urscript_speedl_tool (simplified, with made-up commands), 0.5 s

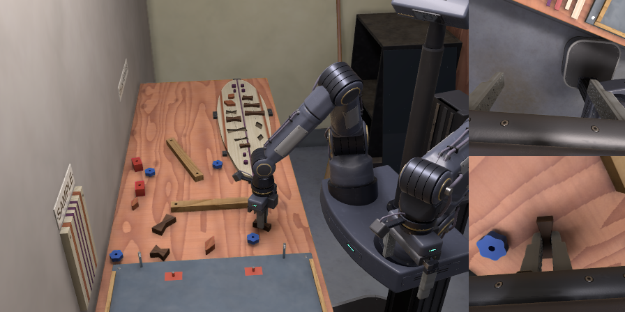R 65 1056 1247, 0 100 0, 46 0 89, 11. L 327 772 754, 0 100 0, -32 0 95, 110. Base. Camera 1080, -1 54 84, 100 2 0

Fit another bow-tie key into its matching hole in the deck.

right: speedl(in_tool([0.037, 0.042, -0.074, 0.00, 0.00, -0.07]), a=5)
right: rq_move(254)
left: speedl(in_tool([0.000, 0.000, 0.000, 0.00, 0.00, 0.00]), a=5)
left: rq_move(0)
set_base([0.000, 0.000, 0.000])
